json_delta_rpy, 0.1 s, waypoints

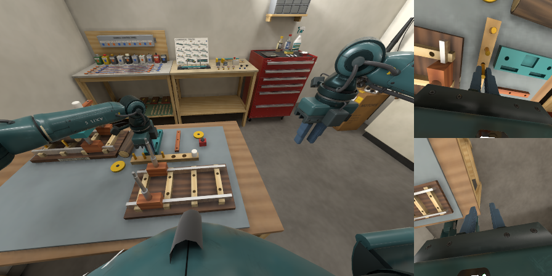R 378 -322 237, 0 0 -100, -2 -100 0, 30. L 525 184 79, 0 -1 -100, 100 -2 0, 9. Base. Camera 112 -8 510, 73 -7 -67, -10 -100 0

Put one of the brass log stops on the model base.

{"right": {"position": {"x": -0.1, "y": -0.3, "z": 0.1}, "rotation": {"roll": -0.1, "pitch": -0.4, "yaw": 0.0}}, "left": {"position": {"x": -1.0, "y": -10.0, "z": 60.0}, "rotation": {"roll": 0.6, "pitch": 0.1, "yaw": 0.0}, "grip": 0.00}, "base": {"forward": -0.4, "left": -0.8, "turn_left": 0.0}}
